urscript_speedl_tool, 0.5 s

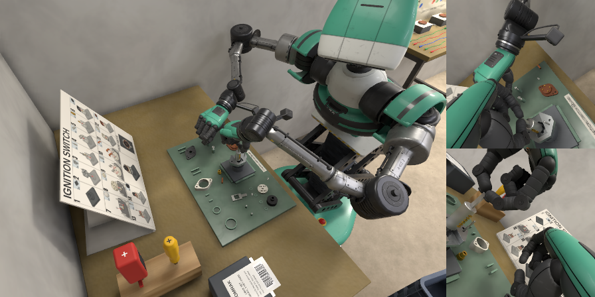R -59 655 611, -45 79 -42, -31 -57 -76, 2, tips 17 34 107, 19 59 108, 6 44 74, -10 40 66, -21 39 60. L 48 619 565, -1 100 3, 51 3 -86, 0, tips 17 -37 106, 19 -53 108, 7 -45 63, -10 -42 56, -22 -42 51. Base. Camera 745, 0 74 67, 100 0 0

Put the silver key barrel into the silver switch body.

speedl(in_tool([0.000, 0.000, 0.000, 0.00, 0.00, 0.00]), a=5) # right
rq_move(248) # right
set_thumb([0.000, 0.000, 0.000]) # right
set_index([0.000, 0.000, 0.000]) # right
set_middle([0.000, 0.000, 0.000]) # right
set_ring([0.000, 0.000, 0.000]) # right
set_little([0.000, 0.000, 0.000]) # right
speedl(in_tool([-0.002, 0.000, 0.002, 0.03, 0.06, -0.05]), a=5) # left
rq_move(255) # left
set_thumb([0.000, 0.000, 0.000]) # left
set_index([0.000, 0.000, 0.000]) # left
set_middle([0.000, 0.000, 0.000]) # left
set_ring([0.000, 0.000, 0.000]) # left
set_little([0.000, 0.000, 0.000]) # left
set_base([0.000, 0.000, 0.000])
